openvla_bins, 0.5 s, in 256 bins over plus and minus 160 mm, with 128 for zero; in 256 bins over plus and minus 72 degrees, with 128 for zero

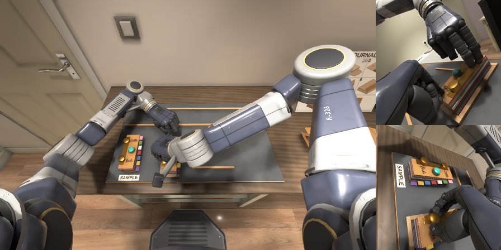R -84 126 547, -1 59 81, -79 -50 36, 17, tips 14 32 124, 24 64 125, 6 62 125, -10 43 57, -21 41 51. L -66 49 615, 36 79 49, -71 -10 70, 0, tips 21 -44 81, 17 -51 125, 6 -44 74, -10 -40 66, -22 -39 59. Base. Head 0 54. Camera 1474, 0 -58 -81

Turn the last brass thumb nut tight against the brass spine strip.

128 128 128 128 129 129 0 130 140 123 127 121 126 127 123 126 128 128 128 128 128 128 128 128 128 128 128 128 0 128 128 128 128 128 128 128 128 128 128 128 128 128 128 128 128 128 128 128 128
